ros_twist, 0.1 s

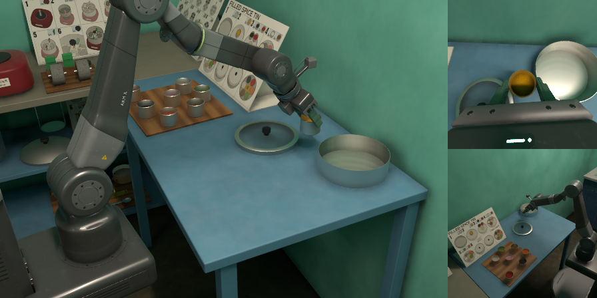R 689 -43 112, 59 2 -81, 2 -100 0, 56. Base. Camera -105 -955 743, 42 74 -52, 86 -51 -4

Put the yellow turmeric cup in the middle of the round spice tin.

twist: {linear: {x: 0.069, y: -0.238, z: -0.004}, angular: {x: 0.03, y: 0.01, z: -0.33}}
gripper: {position: 0.046}
cmd_vel: {linear: {x: 0.000, y: 0.000}, angular: {z: 0.00}}
